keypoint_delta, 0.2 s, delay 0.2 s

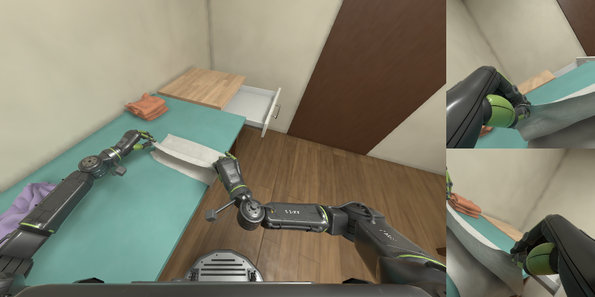R -23 466 329, -34 66 67, -17 -74 65, 0, tips 16 43 124, 23 52 126, 3 49 126, -12 47 122, -28 90 109. L -315 470 468, 42 67 61, -25 73 -63, 0, tips 14 -40 125, 22 -49 125, 4 -48 126, -12 -47 122, -28 -49 110. Base. Head 0 48. Camera 1362, 0 74 67, 100 0 0

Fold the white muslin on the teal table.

R513458530500503497498496502t501517493i498487495m502495497r500500500l500500500 L513457528498503499500497505t502480492i498512495m501506497r500500500l500499500 B500500500
